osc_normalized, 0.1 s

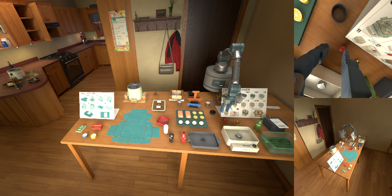R 672 57 897, 1 -1 -100, -53 85 -1, 40. Base. Camera 1851 -239 1730, -76 -36 -55, -38 92 -7

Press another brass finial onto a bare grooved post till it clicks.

[-0.001, 0.170, -0.009, 0.001, 0.005, -0.021, 0.10, 0.000, 0.000, 0.000]
